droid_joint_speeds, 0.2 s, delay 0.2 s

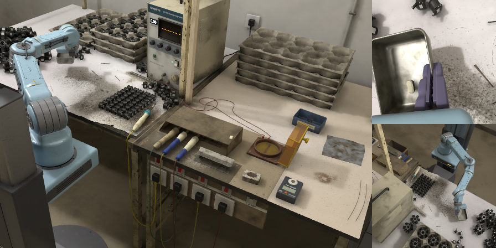R joints -64 83 -80 62 85 66 119, 684 468 90, 47 36 -81, 61 -79 0, 2. Torso joints 475. Camera -741 -957 1023, 73 38 -57, 50 -87 6

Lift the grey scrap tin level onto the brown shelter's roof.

[-0.22, -0.09, -0.18, 0.87, 0.14, 0.12, -0.27, 1.00, 0.016]
